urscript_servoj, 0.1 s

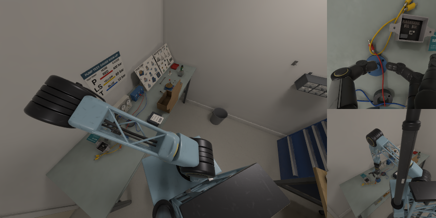R joints -59 53 -25 114 -108 -32 112, 494 409 78, -7 18 -98, 72 69 7, 20, tips 0 -23 158, 30 125 157, 0 21 160, -30 125 157. Torso joints 695. Base. Camera 9 176 988, 56 -23 -80, -38 -93 0
servoj([-1.0355, 0.9199, -0.4422, 1.9956, -1.8917, -0.5537, 1.9592])
rq_move(221)
set_thumb([0.000, -0.023, 0.158])
set_index([0.030, 0.125, 0.157])
set_middle([0.000, 0.021, 0.160])
set_ring([-0.030, 0.125, 0.157])
set_torso([0.695])
set_base([0.000, 0.000, 0.0000])

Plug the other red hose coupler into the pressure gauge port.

servoj([-1.0257, 0.9233, -0.4299, 1.9959, -1.8717, -0.5440, 1.9321])
set_index([0.030, 0.124, 0.158])
set_middle([0.000, 0.020, 0.160])
